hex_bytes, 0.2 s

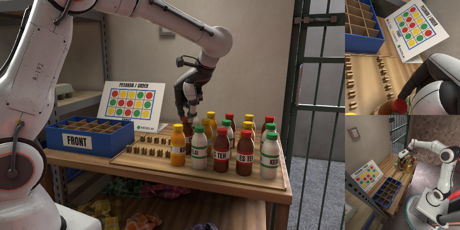R 48 235 876, 1 100 0, -45 0 89, 12, tips 22 42 176, 22 89 178, 9 62 103, -14 57 91, -30 56 82. Camera 379, 0 25 97, 100 0 0

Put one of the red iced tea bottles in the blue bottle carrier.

7FC80D798800800800FFF80181A7FB8047E27F980180C7DD8018067E08068057E6
